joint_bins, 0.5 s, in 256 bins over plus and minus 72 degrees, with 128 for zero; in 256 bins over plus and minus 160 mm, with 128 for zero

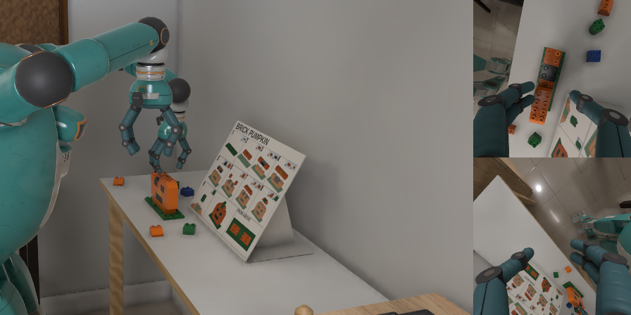R joints 85 96 -48 126 113 -98 -103, 338 -307 326, 1 1 -100, -92 39 -1, 56, tips 0 -37 146, 12 36 147, -12 36 147. L joints 89 63 -81 108 -91 87 87, 431 228 132, -8 15 -99, 91 40 -1, 54, tips 0 36 145, 12 -35 147, -12 -35 147. Torso joints 469. Base. Camera 234 -1679 681, 20 94 -26, 98 -19 4

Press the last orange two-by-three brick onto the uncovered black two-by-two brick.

128 128 128 128 128 128 128 114 128 128 128 128 128 128 128 128 128 113 159 127 122 131 109 124 113 128 128 128 128 128 128 128 127 128 128 128 128 128
